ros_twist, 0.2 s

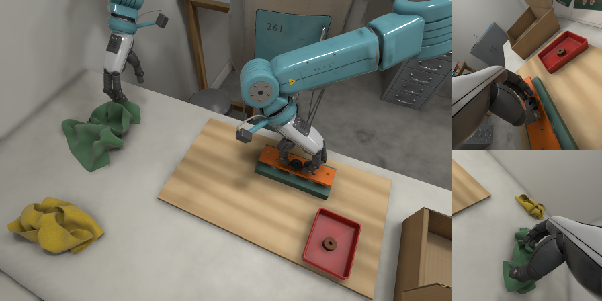R 420 -374 129, -1 -2 -100, 98 -20 -1, 60, tips 15 9 125, 21 84 125, 4 84 126. L 516 78 80, 0 0 -100, -8 -100 0, 32, tips 15 -23 124, 24 -70 125, 6 -70 125. Base. Camera 852 28 592, -53 -19 -83, -27 96 -5

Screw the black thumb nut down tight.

right_twist: {linear: {x: 0.000, y: 0.000, z: 0.000}, angular: {x: 0.00, y: 0.00, z: 0.00}}
right_gripper: {position: 0.061}
right_thumb: {thumb_x: 0.000, thumb_y: 0.000, thumb_z: 0.000}
right_index: {index_x: 0.000, index_y: 0.000, index_z: 0.000}
right_middle: {middle_x: 0.000, middle_y: 0.000, middle_z: 0.000}
left_twist: {linear: {x: 0.002, y: -0.001, z: 0.001}, angular: {x: -0.01, y: -0.01, z: 0.04}}
left_gripper: {position: 0.032}
left_thumb: {thumb_x: 0.000, thumb_y: 0.000, thumb_z: 0.000}
left_index: {index_x: 0.000, index_y: 0.000, index_z: 0.000}
left_middle: {middle_x: 0.000, middle_y: 0.000, middle_z: 0.000}
cmd_vel: {linear: {x: 0.000, y: 0.000}, angular: {z: 0.00}}
